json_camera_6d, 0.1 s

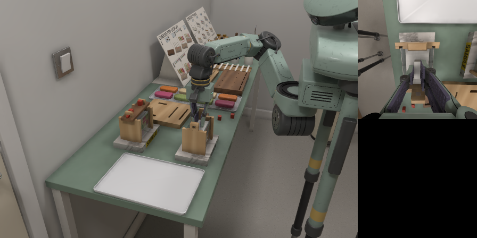R 72 9 1146, 0 87 49, -94 -17 30, 13. Base. Camera 694, 0 -87 -49
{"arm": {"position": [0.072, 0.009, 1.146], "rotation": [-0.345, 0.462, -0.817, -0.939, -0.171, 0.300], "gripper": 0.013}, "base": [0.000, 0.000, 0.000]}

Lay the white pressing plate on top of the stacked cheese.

{"arm": {"position": [0.072, 0.011, 1.147], "rotation": [-0.343, 0.462, -0.818, -0.939, -0.169, 0.298], "gripper": 0.024}, "base": [0.000, 0.000, 0.000]}
